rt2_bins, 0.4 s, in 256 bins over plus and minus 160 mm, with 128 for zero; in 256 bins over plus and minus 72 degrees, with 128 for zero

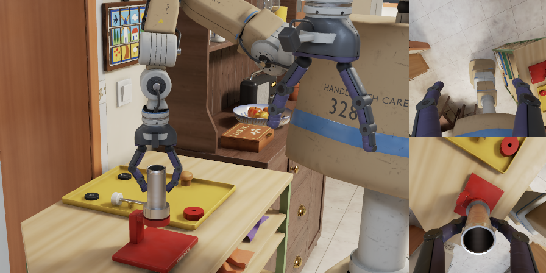R 250 -434 166, 0 0 -100, -73 69 0, 36, tips 0 -26 145, 0 27 146. L 404 68 434, 0 0 -100, 0 -100 0, 126, tips 0 75 146, 0 -74 147. Base. Camera 1030 451 633, -70 -66 -28, -69 72 2

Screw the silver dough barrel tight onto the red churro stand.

0 128 128 128 128 128 47 212 128 128 128 128 128 128 128 128 128 128 128 128 0 128 128 128 128 128 128 128 128 128
